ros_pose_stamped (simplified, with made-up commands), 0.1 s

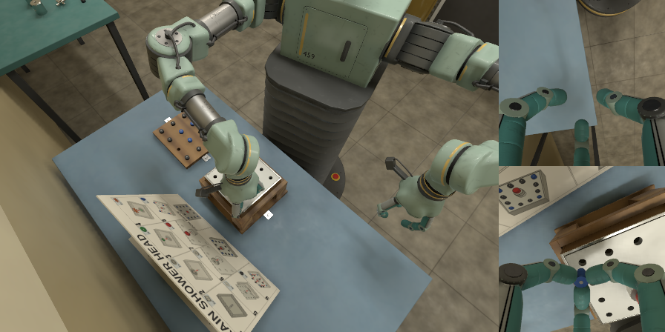R 527 -8 130, 0 0 -100, -93 -36 0, 11, tips 0 -14 132, 12 6 132, -11 6 132. L 371 345 170, 0 0 -100, -100 -7 0, 39, tips 0 27 146, 24 -14 147, -24 -14 147. Base. Camera 744 160 818, -40 -26 -88, -52 85 -1
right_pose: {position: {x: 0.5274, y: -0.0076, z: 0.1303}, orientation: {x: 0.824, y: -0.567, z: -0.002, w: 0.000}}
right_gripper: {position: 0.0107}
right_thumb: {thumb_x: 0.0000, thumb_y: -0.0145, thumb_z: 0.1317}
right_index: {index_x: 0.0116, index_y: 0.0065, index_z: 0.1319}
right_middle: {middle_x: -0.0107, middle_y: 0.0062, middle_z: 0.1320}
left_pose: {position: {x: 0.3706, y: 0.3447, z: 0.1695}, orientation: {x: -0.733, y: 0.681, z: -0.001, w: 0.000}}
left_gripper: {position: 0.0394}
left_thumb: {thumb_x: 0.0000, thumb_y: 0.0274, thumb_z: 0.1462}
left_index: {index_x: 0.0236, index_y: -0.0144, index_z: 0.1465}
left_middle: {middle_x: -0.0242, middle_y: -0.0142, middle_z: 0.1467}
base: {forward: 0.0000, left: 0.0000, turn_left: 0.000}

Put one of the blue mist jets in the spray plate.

right_pose: {position: {x: 0.5269, y: -0.0075, z: 0.1234}, orientation: {x: 0.824, y: -0.567, z: -0.002, w: 0.000}}
right_gripper: {position: 0.0000}
right_thumb: {thumb_x: 0.0000, thumb_y: -0.0100, thumb_z: 0.1289}
right_index: {index_x: 0.0035, index_y: 0.0018, index_z: 0.1260}
right_middle: {middle_x: -0.0028, middle_y: 0.0021, middle_z: 0.1270}
left_pose: {position: {x: 0.3707, y: 0.3447, z: 0.1694}, orientation: {x: -0.733, y: 0.681, z: -0.001, w: 0.000}}
left_gripper: {position: 0.0399}
left_index: {index_x: 0.0237, index_y: -0.0144, index_z: 0.1466}
left_middle: {middle_x: -0.0243, middle_y: -0.0147, middle_z: 0.1466}
base: {forward: 0.0000, left: -0.0001, turn_left: 0.000}
